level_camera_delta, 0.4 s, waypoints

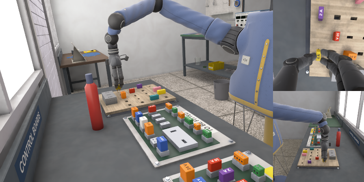R -146 321 1198, 0 100 -1, 31 -1 -95, 8, tips 0 -16 176, 15 15 178, -15 15 178. Base. Camera 1330, -3 30 95, 99 11 0

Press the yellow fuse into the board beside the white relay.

R510465478500479499492t500526487i500479490m500479490
